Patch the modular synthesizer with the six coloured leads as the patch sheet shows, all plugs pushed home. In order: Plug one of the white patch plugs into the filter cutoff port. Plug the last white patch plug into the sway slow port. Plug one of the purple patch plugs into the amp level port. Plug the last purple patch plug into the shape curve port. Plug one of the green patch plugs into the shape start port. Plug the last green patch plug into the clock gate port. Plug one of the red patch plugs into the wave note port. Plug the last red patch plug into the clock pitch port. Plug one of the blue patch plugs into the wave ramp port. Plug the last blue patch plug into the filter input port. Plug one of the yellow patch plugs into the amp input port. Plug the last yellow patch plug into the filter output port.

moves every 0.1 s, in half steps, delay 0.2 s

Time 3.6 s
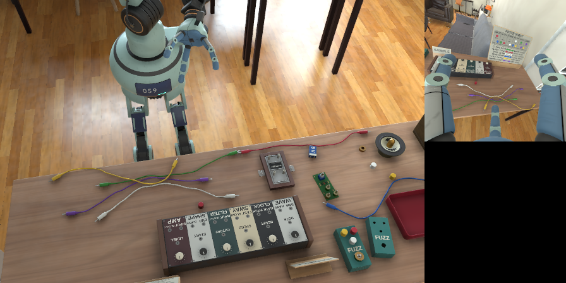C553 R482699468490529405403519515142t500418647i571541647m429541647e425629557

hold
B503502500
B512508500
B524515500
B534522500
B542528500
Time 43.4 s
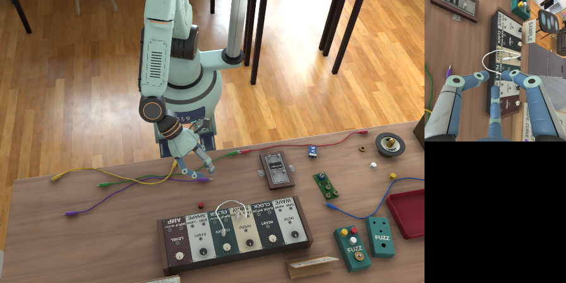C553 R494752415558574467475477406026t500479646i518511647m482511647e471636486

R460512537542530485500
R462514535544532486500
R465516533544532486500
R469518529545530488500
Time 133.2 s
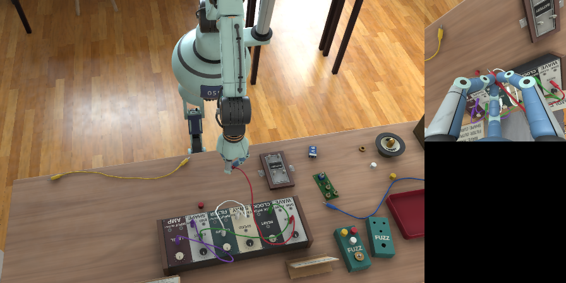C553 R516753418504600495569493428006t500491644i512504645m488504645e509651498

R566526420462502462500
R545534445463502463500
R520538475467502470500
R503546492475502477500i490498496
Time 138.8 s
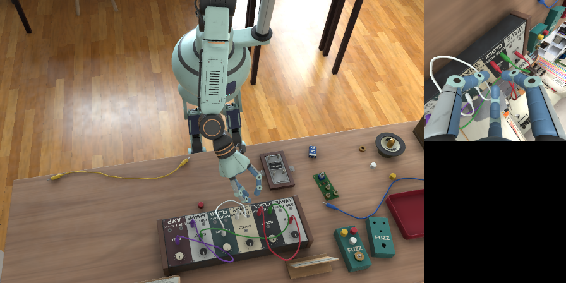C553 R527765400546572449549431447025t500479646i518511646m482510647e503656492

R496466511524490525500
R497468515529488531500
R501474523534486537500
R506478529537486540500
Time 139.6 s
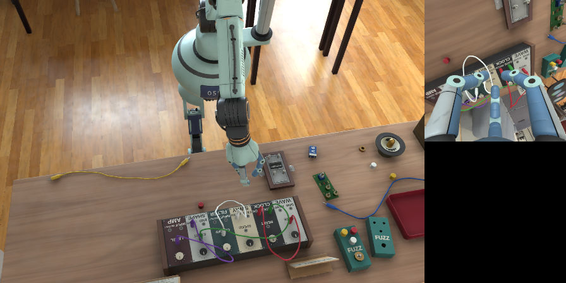C553 R526752410517598486576478439026t500479646i518511647m482510647e510652496

R541490554530484548500
R548492559529484546500
R550498555525486542500
R547500552523488539500
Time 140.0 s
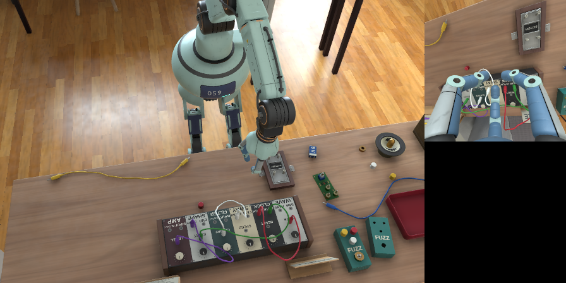C553 R532749421483598510583520448026t500479646i518511647m482510647e521657493

R539500543518492530500
R530502532513494521500
R516502518
R504502507503498503500
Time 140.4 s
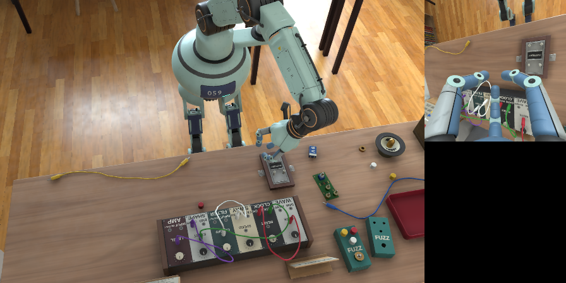C553 R541748432456587522577550460026t500479646i518511647m482510647e534664491

hold
hold
R502500499
hold
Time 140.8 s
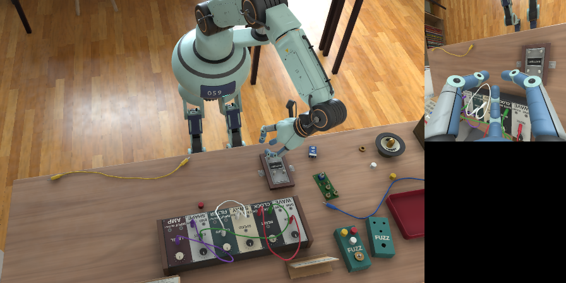C553 R543748434451584523576554463026t500479646i518511647m482510647e536665491

B501501500
B504505500
B508510500
B513516500
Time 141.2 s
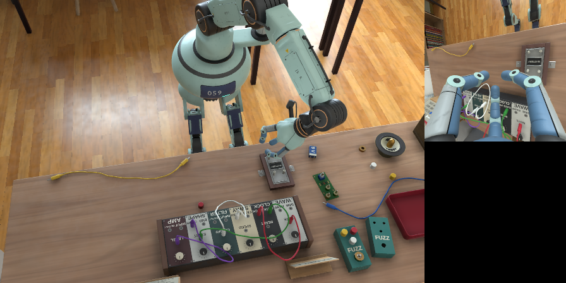C553 R543748434451584524576554463026t500479646i518511647m482510647e536665491

B517521500
B520525500
B523529500
R500500500 B525532500
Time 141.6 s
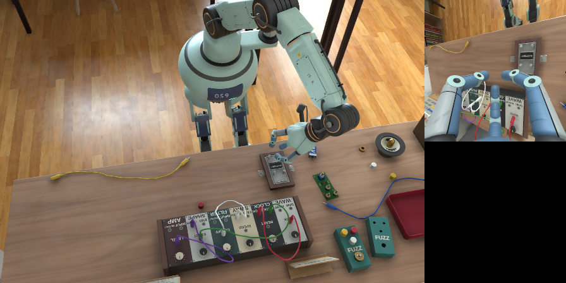C553 R552748429451584524576554463026t500479646i518511647m482510647e543665487

B527535500
B528536500
B528536501
B528536501
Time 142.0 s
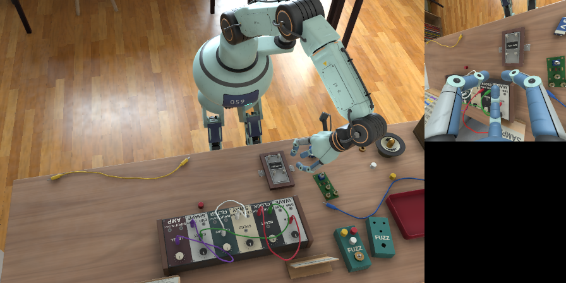C553 R568748421451584524576554463026t500479646i518511647m482510647e559665479

B527534500
B525531500
B523529500
B520525500
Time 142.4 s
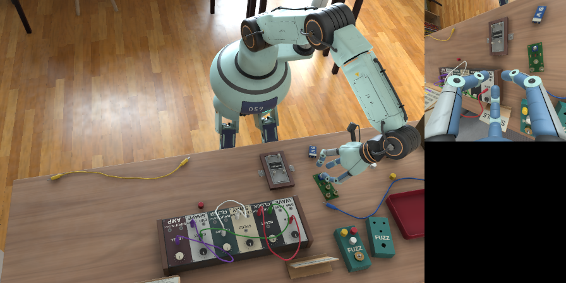C553 R586748411451584524576554463026t500479646i518511647m482510647e576665470

B517521500
B513516500
B508511500
B504505500
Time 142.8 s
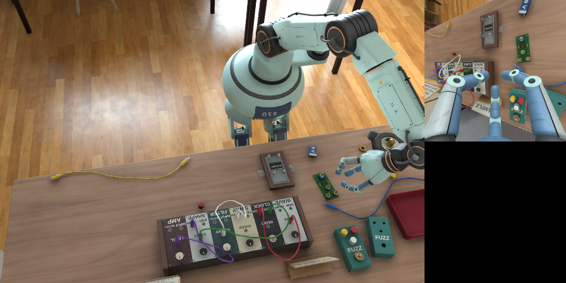C553 R598748405451584524576554464026t500479646i518511647m482510647e589665463

hold
hold
hold
hold
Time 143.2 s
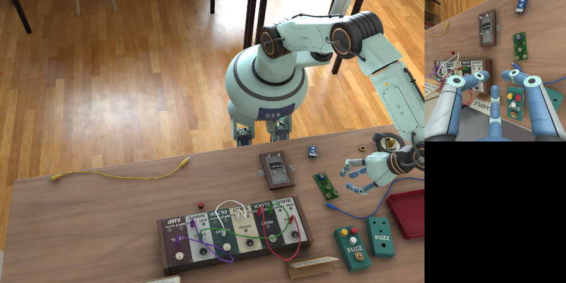C553 R600748404451584524576554463026t500479646i518511647m482510647e593665461

R504502499
R519510492
R537522484
R548542480
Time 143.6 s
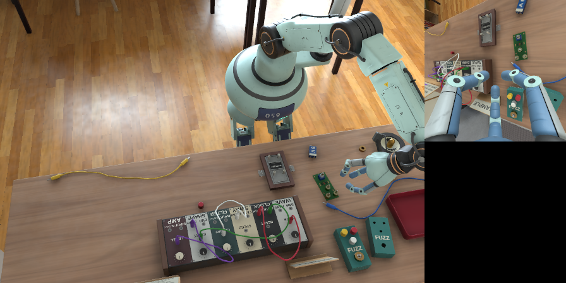C553 R600748404451584524576554463026t500479646i518511647m482510647e593665461

R550562478
R531588487
R504606499
R487604506
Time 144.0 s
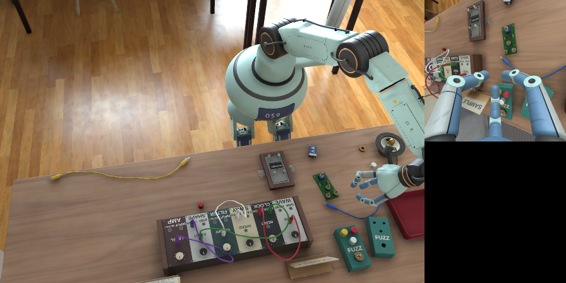C553 R610759399451584524575555464026t500479646i518511647m482510647e599677456

R481588508
R481568508
R484548509
R490524506
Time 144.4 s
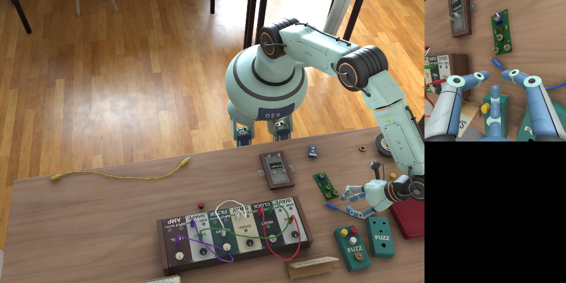C553 R607780400451584524575555464026t500479646i518511647m482510647e601686452

hold
hold
hold
R498510504504496507500
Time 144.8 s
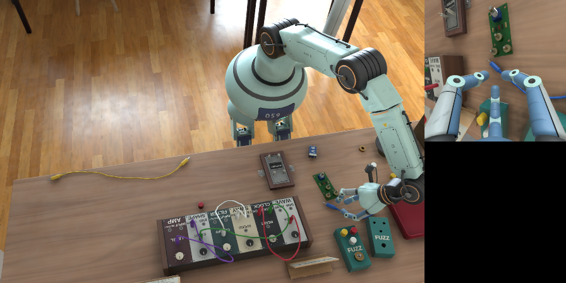C553 R606785402451584524576554463026t500479646i518511647m482510647e600687451

R494520508506492516500
R492526512508488519500
R492526512507488518500
R488526510
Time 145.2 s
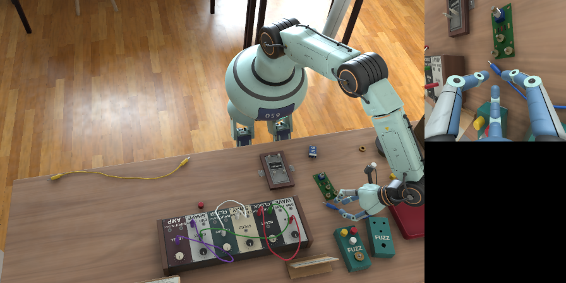C553 R605788403444579524573561468026t500479646i518511647m482510647e602690451

R485524507
R485518505500500500500
R491512502
R496508501
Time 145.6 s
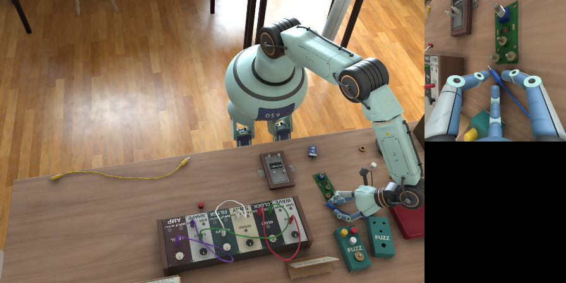C553 R602793405438575523570566473026t500479646i518511647m482510647e604695450

hold
R498504501m499503501
Ri501503501
R498504501t500505500i497500501m503500501
R498508501m504500501
R498512501t500505500i497500501m504500501
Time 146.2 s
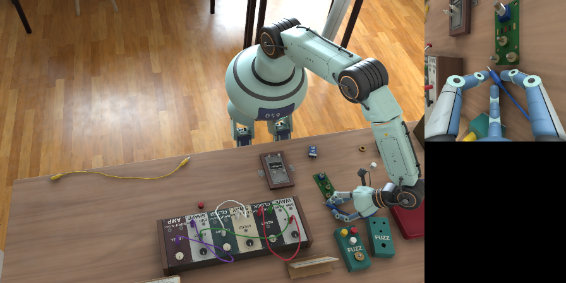C553 R601794405438575523570566473024t500479646i518509646m483508646e604695450

R498514501t500505500i496500501m504500501
R498514501t500505500m504501501
Rt500505500i501505501m500504501
R496512501t500503499i497504500m503503500
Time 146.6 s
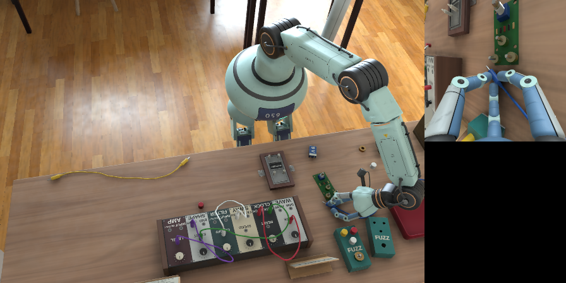C553 R601795405438575523570566473012t500485646i514504645m487503645e604696450

Rt500505497i494502498m507501498
Ri493501498m506501498
R498512501
hold
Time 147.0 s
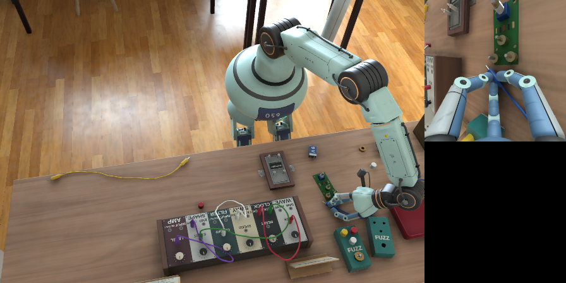C553 R601795405438575523570566473009t500486647i513503645m489502645e604696450

hold
R498486501500502497500
R498462501499504496500
R500442500496510493500i494499497m507499497
R504434502495514491500t500502499i492497496m509497496
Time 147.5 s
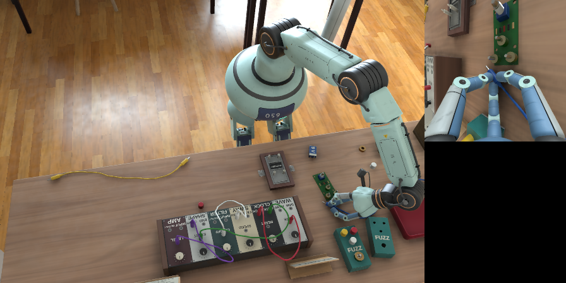C553 R601794405439575524570566473008t500488646i512504645m489503645e604695450

R507432502494514490500t500502499i491497496m510497495
R513430502494514490500t500503498i490496495m511496494
R517412504494518487500t500504498i488496494m511496494
R520392504493520485500t500504498i487496494m512496494
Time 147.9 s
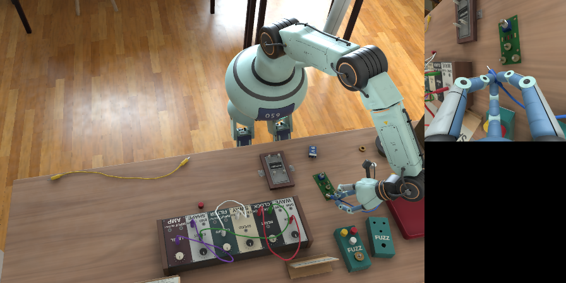C553 R602781405446580526571560464007t500490645i512504645m489503645e600684453

R521380506490524485500t500504498i486496493m513496493
R528376508487528482500
R533376508487528482500
R539378512486528483500
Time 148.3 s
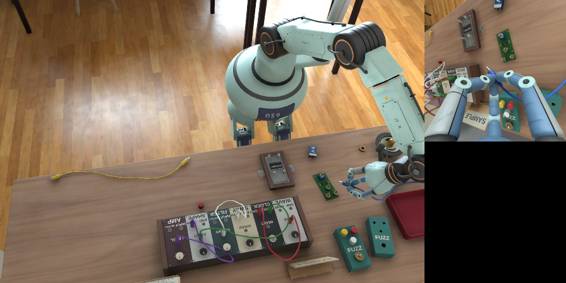C553 R607759406458587527571550450005t500491644i512503645m489503645e595669459

R546386514486528483500
R556386516484528485500t500503499
R561392516483528486500
R567394517483526486500m514496493
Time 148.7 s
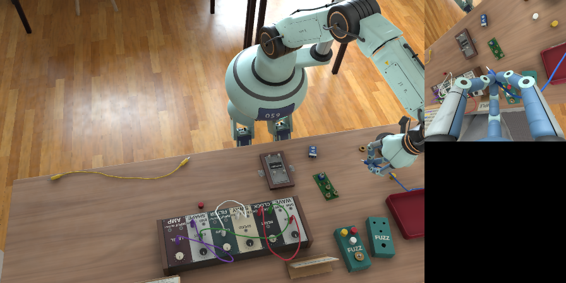C553 R616732409476594523564533431005t500491644i512503645m489503645e590656469

R568394518483528486500i486497492
R562398520481530487500
R547402521477530488500i485497492
R532402522475532490500
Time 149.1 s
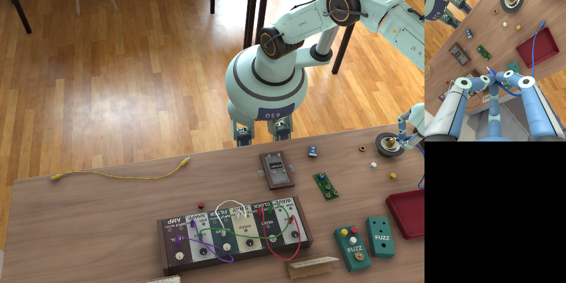C553 R630708412490599514550517415005t500491644i512503645m490503645e590649477

R515410527475532490500
R502420527475530492500t500502499m514497492
R489424528476528494500
R479430528478528495500
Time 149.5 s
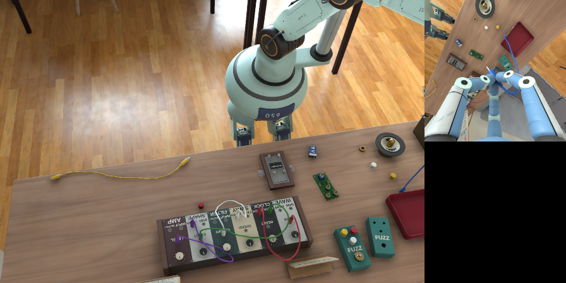C553 R638688417499600497529497404005t500491644i511503645m490503645e587642486

R460436527476530497500
R436442526475530498500i485498492
R411446529475528498500m515497492
R396454529479526500500
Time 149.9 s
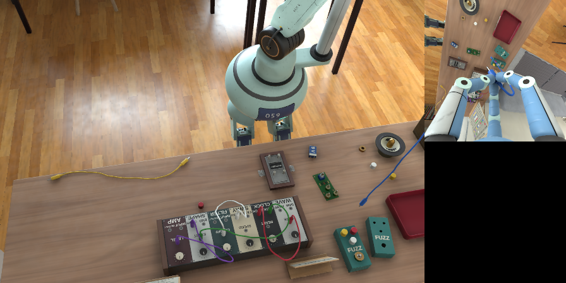C553 R633672422500598479507479403005t500491644i511503645m490503645e579635499

R390464525483520501500
R393472523487516500500t500501499
R411480519490514501500
R431486514493512504500
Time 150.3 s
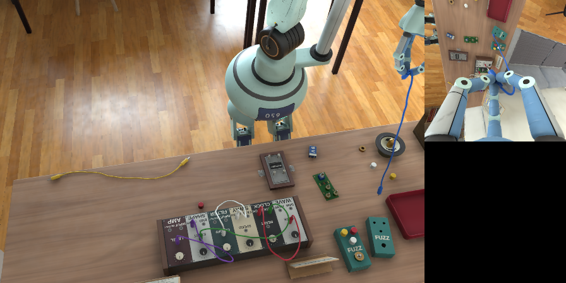C553 R612662428495593463489463408005t500491644i511504645m490503645e562629516

R438490511493510504500i484498492
R440492509494508502500t500501500
R444492511
R450494509498502501500
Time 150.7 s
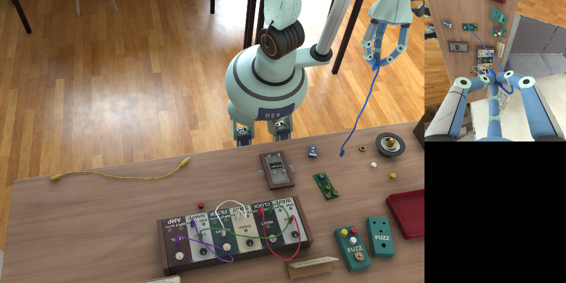C553 R594659432491590457481456412005t500491644i511504645m490503645e554628527

R471498503m516498492
hold
hold
hold
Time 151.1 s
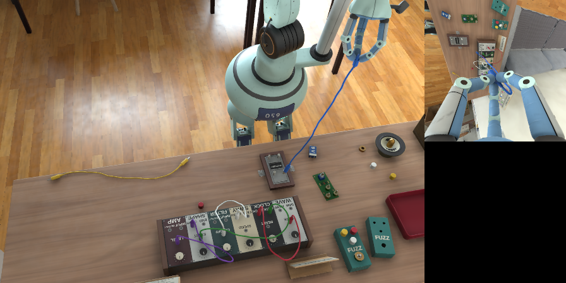C553 R584657434490589456479455413005t500491645i511504645m490503645e553628534

hold
B499498500
B498496500
Rm516498491 B497492500
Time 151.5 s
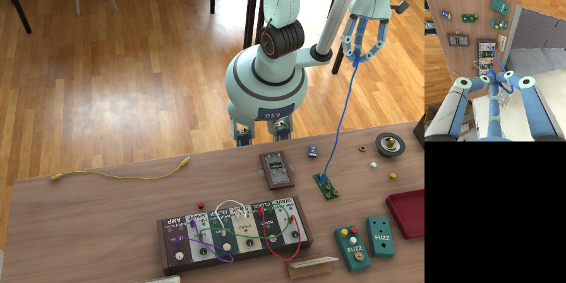C553 R584657433489589456479455413005t500491645i511504645m490503645e553628534

B496487500
B495483500
B493480500
B492476500
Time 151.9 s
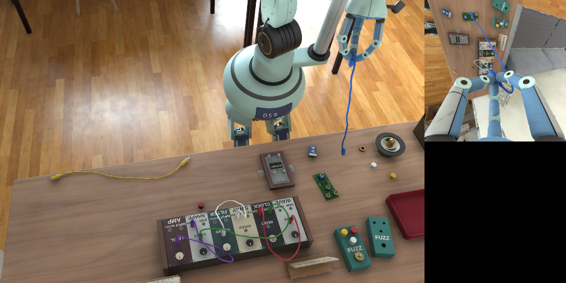C553 R581657434489589456479455413005t500491645i511504645m490503645e549628534

B491473500
B490471501
B489468501
B488465500
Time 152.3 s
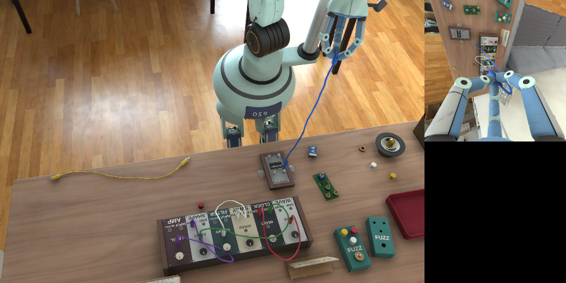C553 R570657436489589456479455413005t500491645i511504645m490503645e539628536

B487464500
Ri484498491 B487463500
B487462500
B487462500
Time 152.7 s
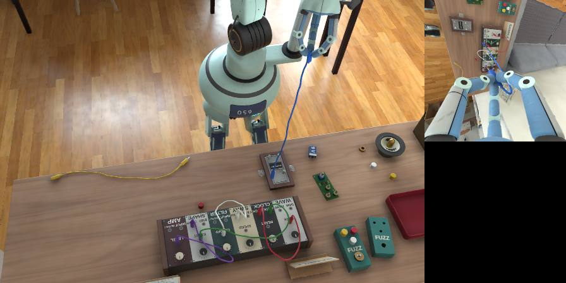C553 R555657438489589456480455413005t500491645i511504645m490503645e523628538

B487463501
B487463501
B488464500
B489466500
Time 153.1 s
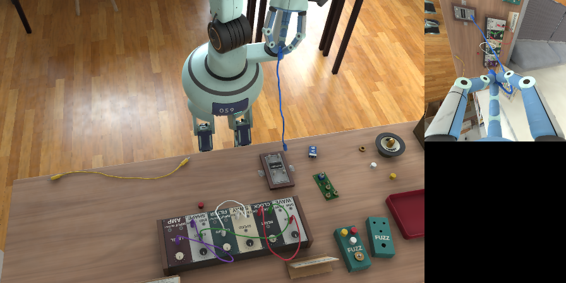C553 R538657440489589456480455413005t500491645i511504645m490503645e506628541

B489468500
B490471500
B491474500
B492476500
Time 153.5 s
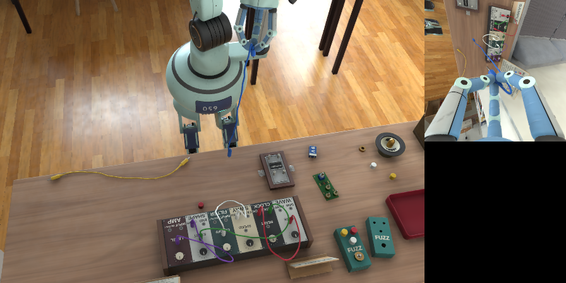C553 R522657443490589456480455413005t500491645i511504645m490503645e490628543

B493480500
B495484501
B496488501
B497492500
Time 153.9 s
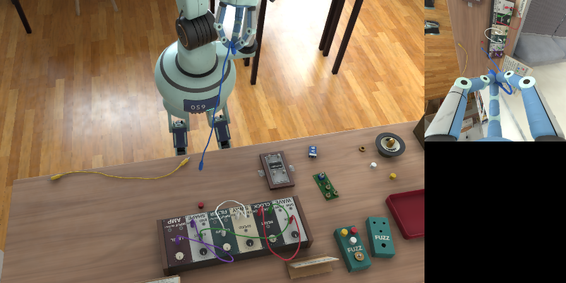C553 R511657444490589456480455413005t500491645i511504645m490503645e479628545

B498496500
hold
hold
hold
